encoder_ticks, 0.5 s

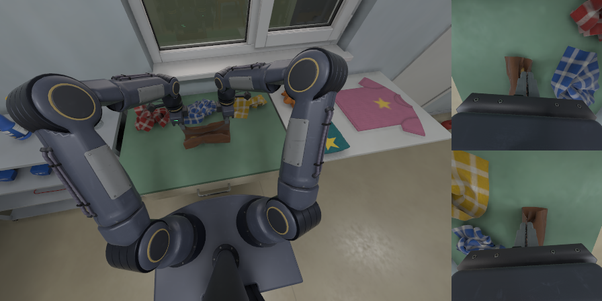R joints -12 43 5 85 -27 62 -59, 522 -103 864, 0 -1 -100, -100 0 0, 2. L joints -13 42 3 85 -24 61 -62, 523 109 864, 0 0 -100, 100 -1 0, 2. Torso joints 435. Base. Head -10 60. Camera 39 -12 1432, 49 -9 -87, -18 -98 0
1910,2532,2110,3010,1744,2750,1377,2,1901,2525,2080,3013,1770,2740,1345,2,435,0,0,2048,1932,2733

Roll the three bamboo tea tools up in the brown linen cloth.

1907,2513,2112,3024,1747,2756,1379,3,1896,2506,2082,3028,1772,2746,1349,3,435,0,0,2048,1932,2733
